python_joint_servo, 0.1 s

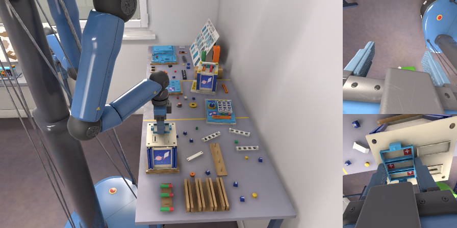R joints -6 -33 134 0 -101 45, 229 -199 169, 0 0 -100, -62 -78 0, 55. L joints 90 -8 121 0 -113 -90, 80 509 193, 0 0 -100, 0 -100 0, 94. Torso joints 815. Base. Camera -264 -845 846, 52 61 -60, 76 -65 0
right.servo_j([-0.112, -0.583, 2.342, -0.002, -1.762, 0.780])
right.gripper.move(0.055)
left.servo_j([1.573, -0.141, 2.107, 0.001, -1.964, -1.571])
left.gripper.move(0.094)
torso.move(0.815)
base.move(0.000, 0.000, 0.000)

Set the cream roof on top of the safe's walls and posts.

right.servo_j([-0.112, -0.584, 2.317, -0.002, -1.735, 0.781])
right.gripper.move(0.044)
